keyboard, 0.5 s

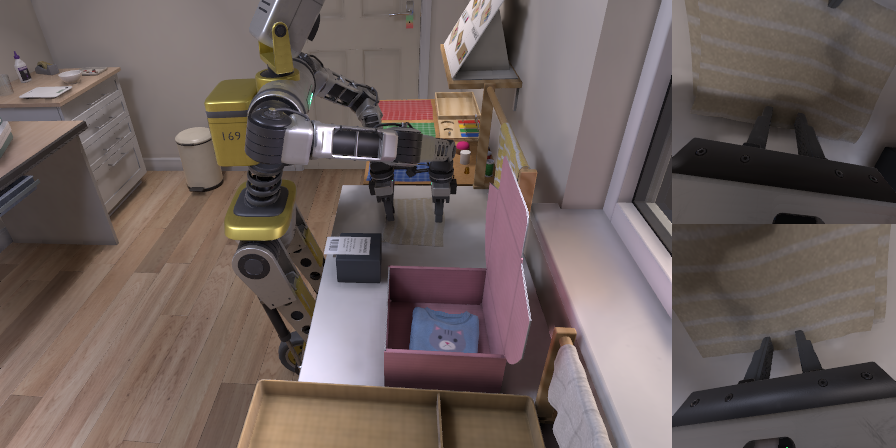R 256 788 1220, 0 100 0, 12 0 99, 32. L 117 787 1239, 17 98 -3, -13 -1 -99, 32. Base. Camera 810, -3 55 83, 100 6 0

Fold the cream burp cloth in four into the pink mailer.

R> f8 L> f4 z3
